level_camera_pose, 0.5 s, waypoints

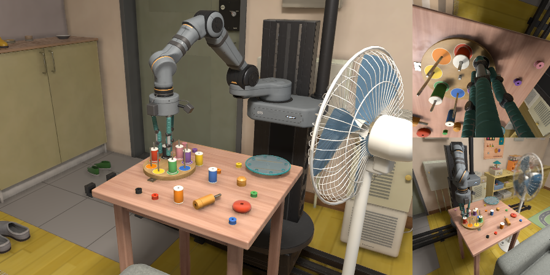R -140 505 1189, 0 100 0, -44 0 90, 27. Base. Camera 550, 0 36 93, 100 0 0
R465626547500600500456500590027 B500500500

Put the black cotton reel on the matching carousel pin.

R465626547500600500456500590041
